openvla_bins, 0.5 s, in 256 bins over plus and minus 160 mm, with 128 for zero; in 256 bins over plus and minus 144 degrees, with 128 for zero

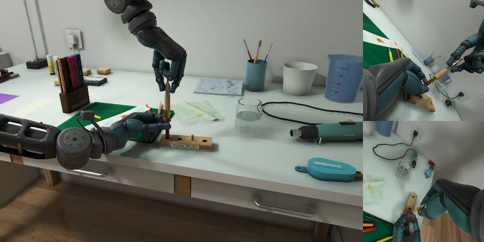R -32 -82 685, -7 91 42, 94 20 -29, 3, tips 15 33 125, 16 57 126, 7 45 65, -10 42 58. L -40 9 722, 100 3 0, -1 42 -91, 4, tips 16 -39 124, 22 -59 123, 5 -58 122, -10 -40 67. Base. Camera 372, 0 -90 -43

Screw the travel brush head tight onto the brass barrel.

128 128 128 128 128 128 31 128 124 128 127 134 128 128 127 133 128 127 132 128 128 128 128 128 128 0 128 128 128 128 128 128 128 128 128 128 128 128 128 128 128
